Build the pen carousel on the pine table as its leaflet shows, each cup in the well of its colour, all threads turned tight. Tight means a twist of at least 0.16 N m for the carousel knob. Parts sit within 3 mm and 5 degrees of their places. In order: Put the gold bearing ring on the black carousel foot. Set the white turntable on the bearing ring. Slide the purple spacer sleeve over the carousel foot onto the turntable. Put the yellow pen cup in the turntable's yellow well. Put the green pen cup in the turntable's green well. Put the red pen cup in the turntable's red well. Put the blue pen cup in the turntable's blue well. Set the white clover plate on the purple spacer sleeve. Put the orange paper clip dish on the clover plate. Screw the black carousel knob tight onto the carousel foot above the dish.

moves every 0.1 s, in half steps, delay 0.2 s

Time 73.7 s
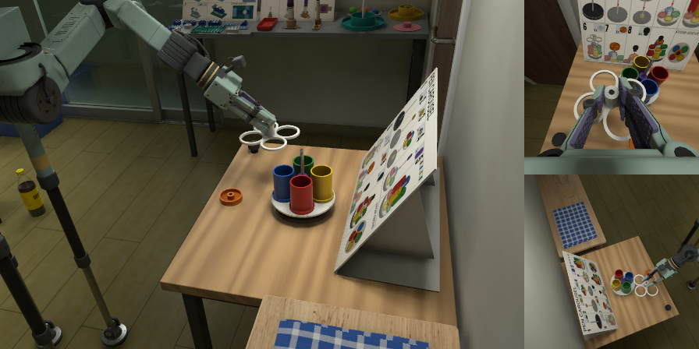C533 R495619482573565477470500405022e392571565

R496476462498524499500
R497484474500518500500
R498490485500510500500
R498494491500506500500
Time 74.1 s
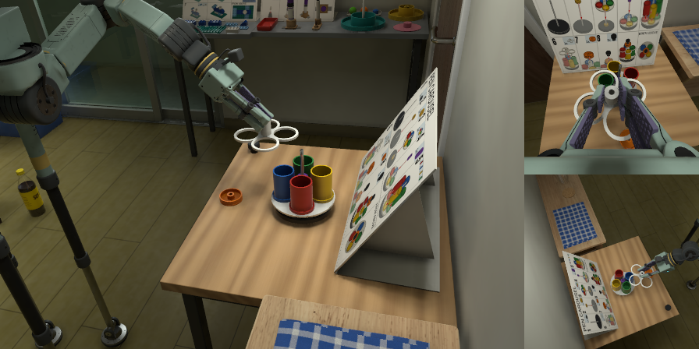C533 R494614474567565464453500412022e393569564

R500496494500504500500
R499498496
hold
hold
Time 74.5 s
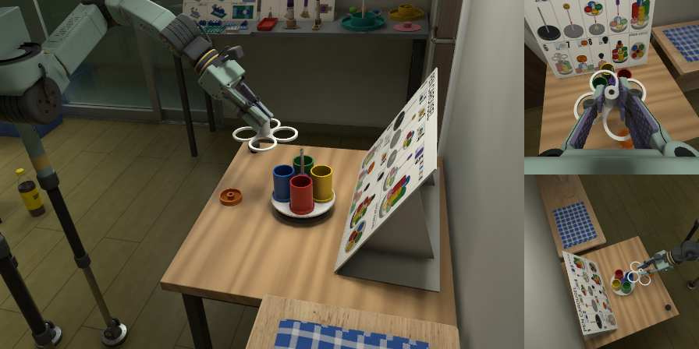C533 R494613472566565462450500414022e394569563

hold
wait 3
R520500489
R542502477
R562504466
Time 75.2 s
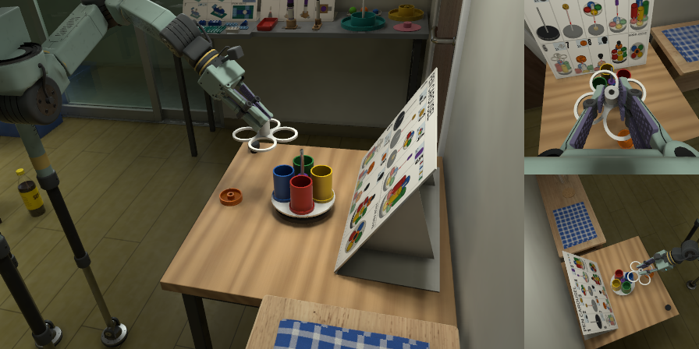C533 R496612471566565462450500414022e396569563

R572502458
R565502462
R552504471499498498500
R530510483
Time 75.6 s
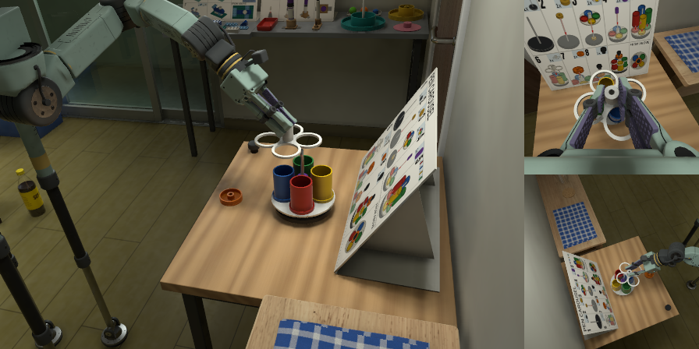C533 R510613463565565462449500414022e411570555

R510516494
R501516502
R499520502
R500532500
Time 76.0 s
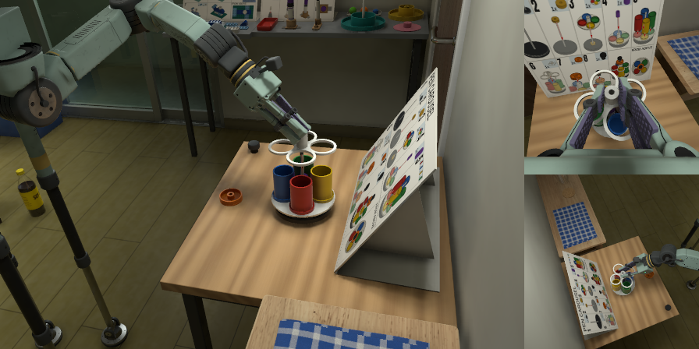C533 R514616461566564462450500413022e415572554

R500548500e506518502
R501550498e506520502
R500548500
R500540500
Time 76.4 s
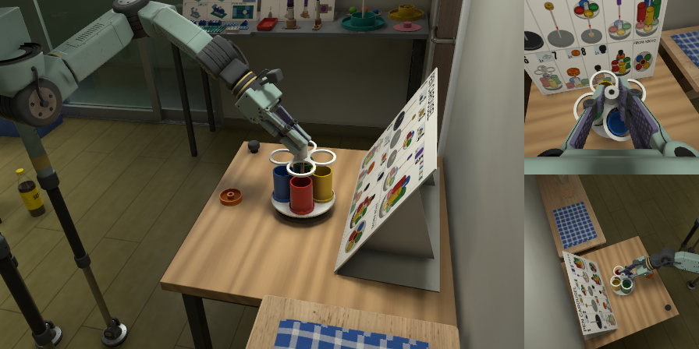C533 R514625461566564462450500413022e416576554

R500526500
R500520500
R500518500
R500514500
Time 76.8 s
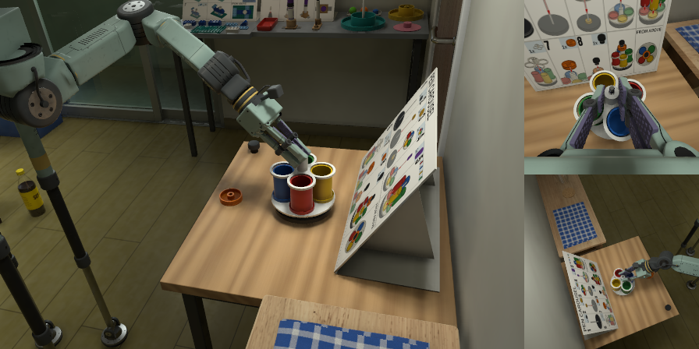C533 R513631461566564462450500413022e417580555

R500510500
hold
hold
hold
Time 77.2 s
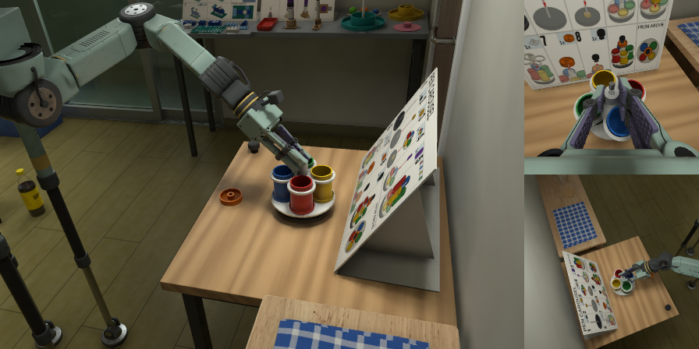C533 R513634461566564462450500413022e417582555

R500502500500500500515
hold
hold
hold
hold
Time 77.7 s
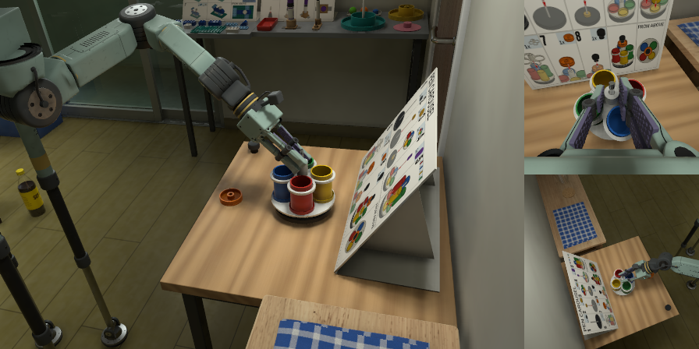C533 R513634461566564462450500413030e417582555

hold
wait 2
R488488507
R470480517502502501506
R445486524501508502500
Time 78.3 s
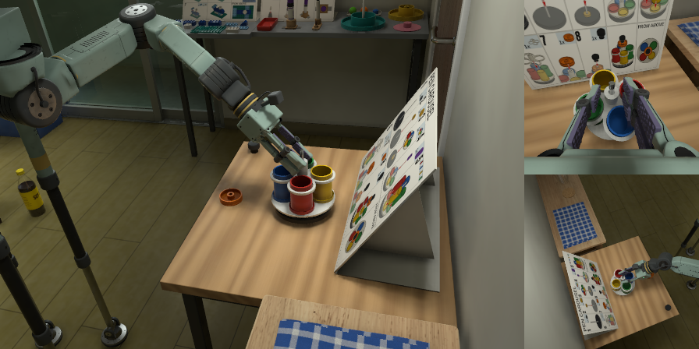C533 R513634461566564461450500413037e416581555

R428502527499514504514e435478531
R419522529498518506500e428490536
R420540525500520506511e432504533
R421552523500522506500e434506529
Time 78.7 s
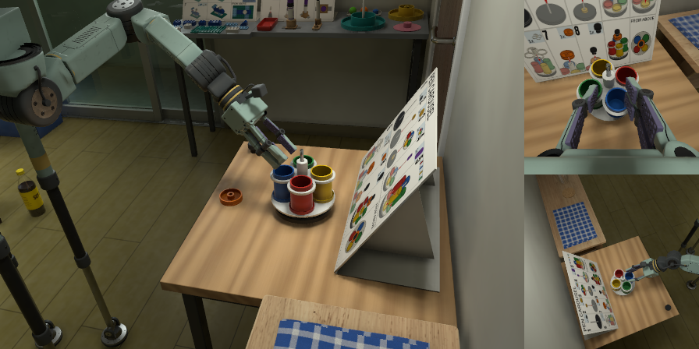C533 R498633467561566456443499418051e403578562

R421554523500522506514
R425552522500522506500
R428550519498520506509
R444540515499516504500
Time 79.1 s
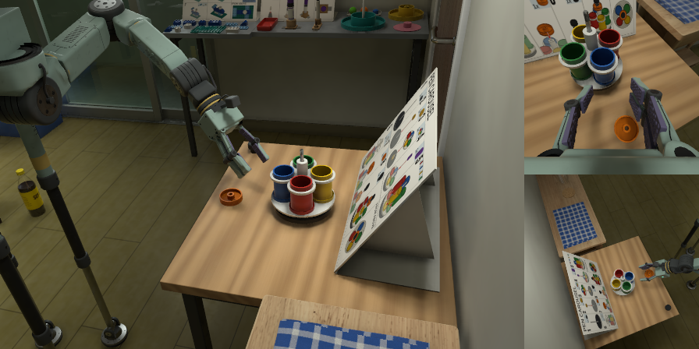C533 R483643472552568448432497427066e389580568

R459528511501512504500
R473520507501510504500
R482514505
R489508503499504502500
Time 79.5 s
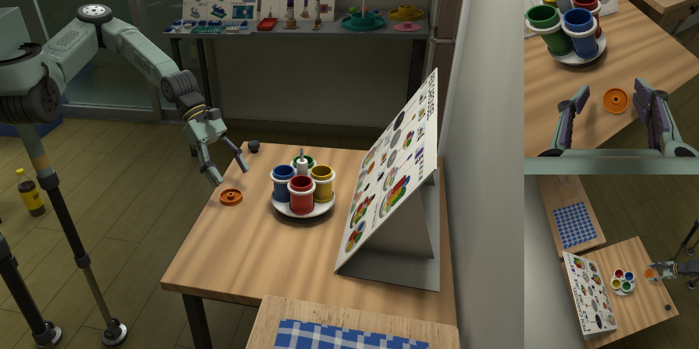C533 R471651475544569443424495435072e381585571

R493504502499502502503
R498502501
hold
hold
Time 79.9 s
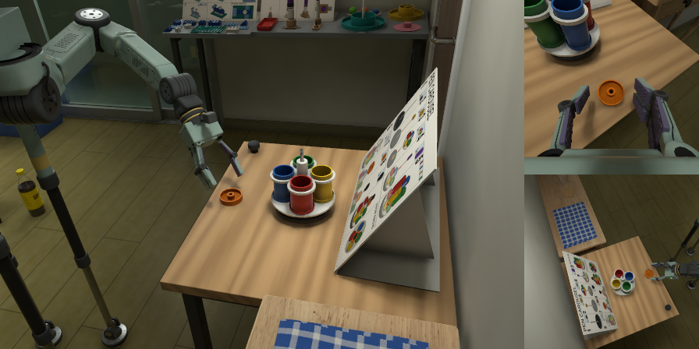C533 R469652476542569442423494437074e379586571

hold
hold
R507512491
R513522485
R513526483
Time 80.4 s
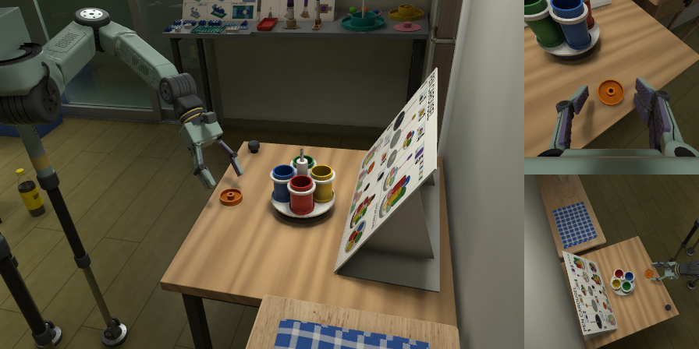C533 R470654475542570442423494437075e380586571

R510524488
R506520493
R503514497
R501510498
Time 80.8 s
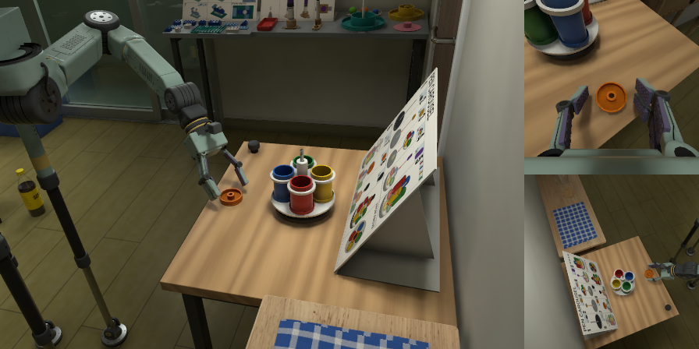C533 R472658472542570442423494437075e386589570

R500508500
hold
hold
R498498499501500498470
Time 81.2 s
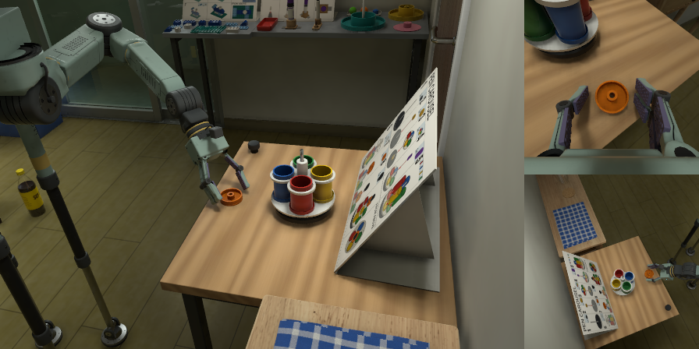C533 R472660472542570442423494437075e386590570

hold
R500500500
hold
hold
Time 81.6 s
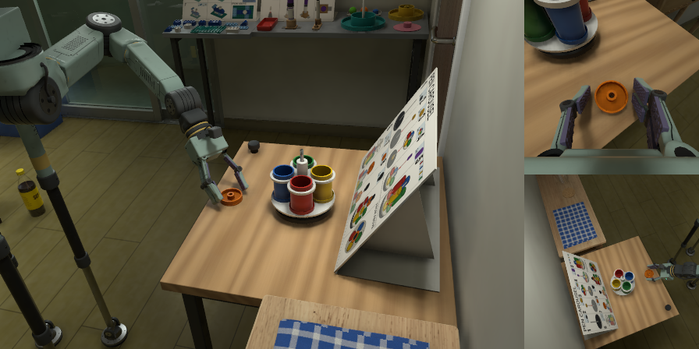C533 R472660472543569442423494437061e386590570

hold
hold
hold
hold
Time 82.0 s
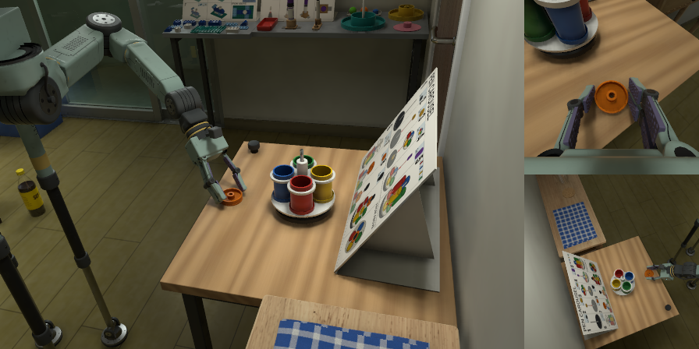C533 R472660472543569442423494437054e386590570

hold
R502482499
R509462498500496500500
R522442496500488500500
R538430490500482500500
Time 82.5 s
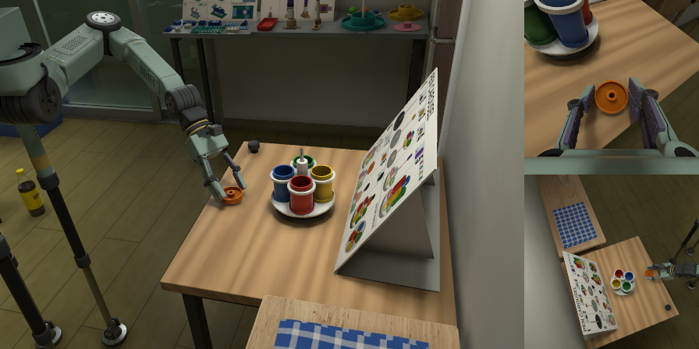C533 R473654472544569443425494435054e386587570

R551426488500476500500
R558426487500472500500
R562424486500470500500
R562426486501468498500
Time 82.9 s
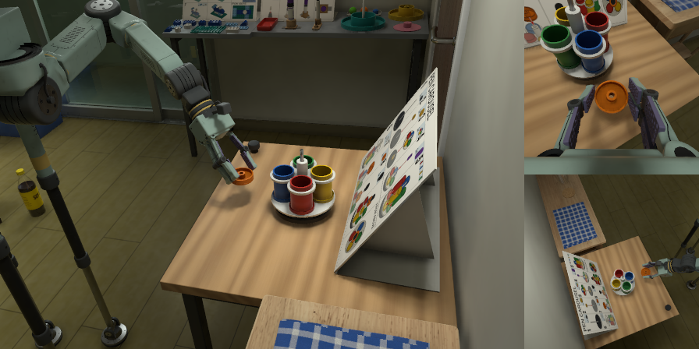C533 R485638469553570452438494422054e393577566

R560430486501470498500
R554436486499472498500e546478471
R544448490499478498500e541500479
R533462493500484500500e531502486
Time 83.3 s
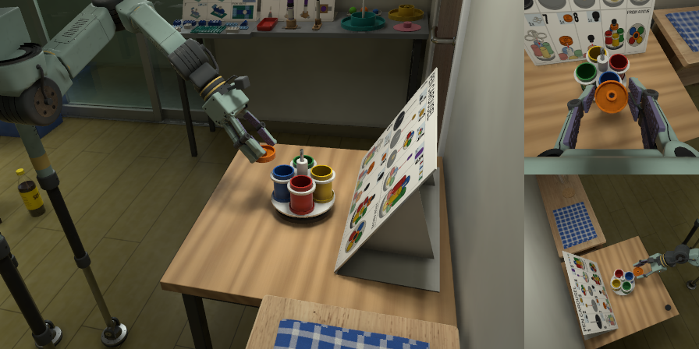C533 R496624466562570464455494411054e403570560

R522476496500488500500
R514484496501492498500
R509488498501496498500
R506494500500498500500
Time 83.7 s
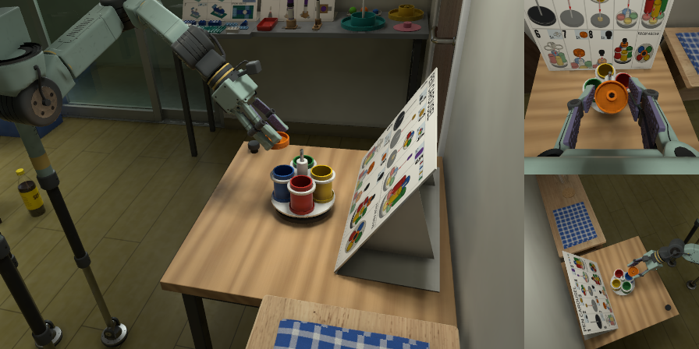C533 R502618465566569470464494407054e408569557

R502498499
hold
hold
hold
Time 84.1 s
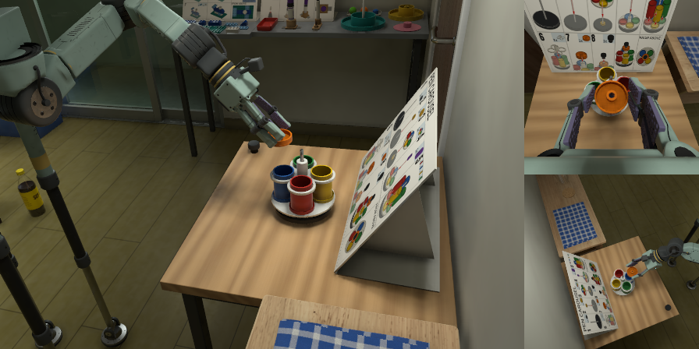C533 R502617465566569471465494407054e409568556

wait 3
R521500493
R539502486
R551504481
R551504481500498500500
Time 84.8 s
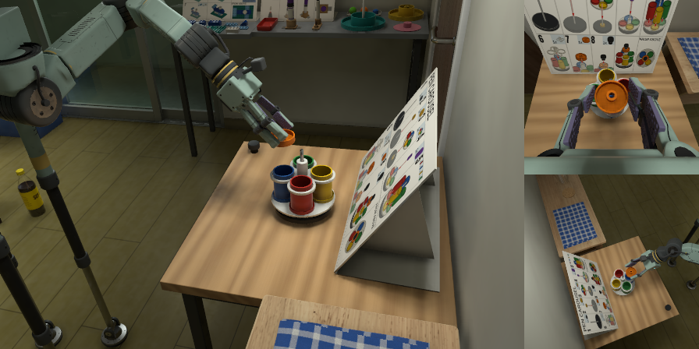C533 R508618463566569471464494407054e413569554

R535508487
R514514494
R502516501
R500518500
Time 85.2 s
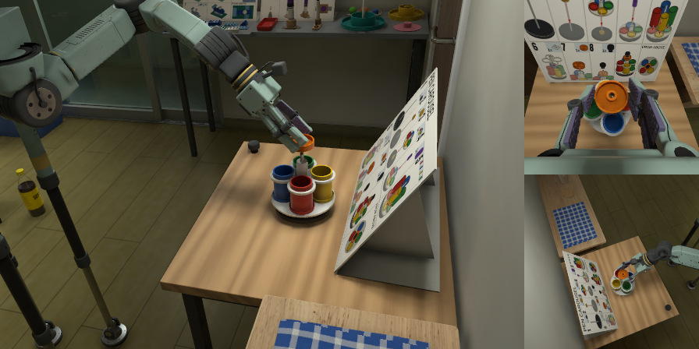C533 R514620460566570471465494406054e419571550

R500522500
R500528500
R500526500
R500520500
